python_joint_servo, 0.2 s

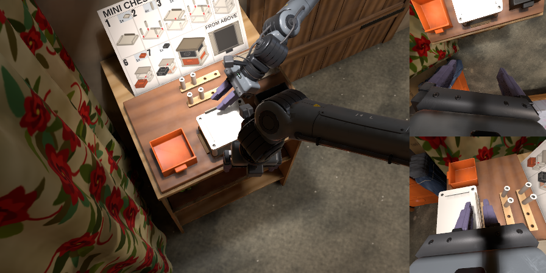R joints -3 40 -19 115 -14 -54 -126, 522 -283 883, 73 0 -68, -1 -100 0, 26. L joints 107 -3 -126 71 -52 29 -125, 560 -40 995, 1 -13 -99, -91 41 -7, 94. Torso joints 614. Base. Camera 739 232 1887, -12 -39 -91, -90 43 -7
right.servo_j([-0.057, 0.706, -0.329, 2.007, -0.236, -0.936, -2.191])
right.gripper.move(0.026)
left.servo_j([1.872, -0.049, -2.190, 1.234, -0.906, 0.501, -2.183])
left.gripper.move(0.094)
torso.move(0.614)
base.move(0.000, 0.000, 0.000)

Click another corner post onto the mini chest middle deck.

right.servo_j([-0.099, 0.743, -0.256, 2.072, -0.282, -0.948, -2.140])
right.gripper.move(0.034)
